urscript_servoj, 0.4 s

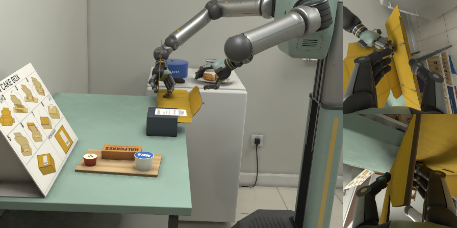R joints 87 31 -128 67 -4 48 -46, 633 -82 39, -4 80 -60, -93 -25 -27, 39, tips 0 -29 145, 23 24 144, 0 28 147, -23 28 147. L joints 71 29 -101 132 -38 -71 123, 446 -50 101, 67 -42 -61, -53 31 -79, 39, tips 0 30 145, 23 -27 147, 0 -27 147, -23 -27 147. Torso joints 802. Base. Camera 638 1938 559, -3 -95 -30, -100 1 4
servoj([1.5122, 0.5374, -2.2383, 1.1635, -0.0675, 0.8322, -0.7981]) # right
rq_move(176) # right
set_thumb([0.000, -0.029, 0.145]) # right
set_index([0.023, 0.024, 0.144]) # right
set_middle([0.000, 0.028, 0.147]) # right
set_ring([-0.023, 0.028, 0.147]) # right
servoj([1.2347, 0.4982, -1.7607, 2.2952, -0.6683, -1.2367, 2.1444]) # left
rq_move(175) # left
set_thumb([0.000, 0.030, 0.145]) # left
set_index([0.023, -0.027, 0.147]) # left
set_middle([0.000, -0.027, 0.147]) # left
set_ring([-0.023, -0.027, 0.147]) # left
set_torso([0.802])
set_base([0.000, 0.000, 0.0000])

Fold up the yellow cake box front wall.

servoj([1.4844, 0.5352, -2.2464, 1.1546, -0.0698, 0.8293, -0.8019]) # right
rq_move(178) # right
set_thumb([0.000, -0.028, 0.144]) # right
set_index([0.023, 0.072, 0.143]) # right
servoj([1.2437, 0.4155, -1.8407, 2.2422, -0.5852, -1.2793, 2.1335]) # left
set_index([0.023, -0.028, 0.147]) # left
set_middle([0.000, -0.028, 0.147]) # left
set_ring([-0.023, -0.028, 0.147]) # left
set_torso([0.801])
set_base([0.000, 0.000, -0.0002])
